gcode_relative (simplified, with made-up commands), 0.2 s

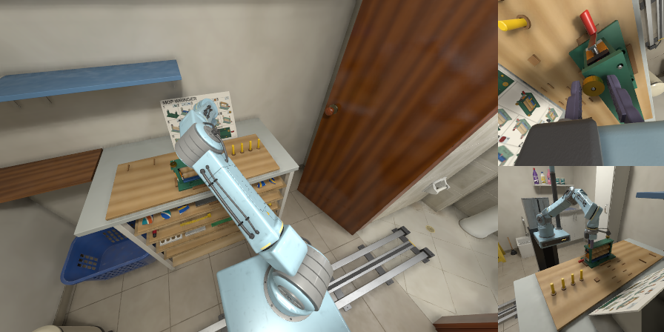R 692 94 1013, -1 -1 -100, -94 34 0, 35. Base. Camera 16 156 1544, 65 -25 -72, -35 -94 0

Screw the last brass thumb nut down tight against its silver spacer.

G91 G1 X0.8 Y6.8 Z-1.1 A0.3 B0.4 C24.3 S35.3
